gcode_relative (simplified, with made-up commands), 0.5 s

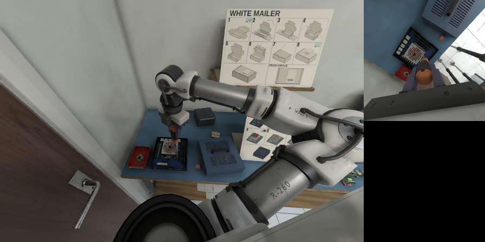R 562 -85 240, 0 -1 -100, -86 -52 0, 31. Base. Head -16 45. Camera 247 -23 620, 68 -20 -71, -28 -96 0

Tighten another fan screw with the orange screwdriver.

G91 G1 X-1.8 Y0.2 Z-0.1 A0.2 B-0.1 C-44.0 S21.5
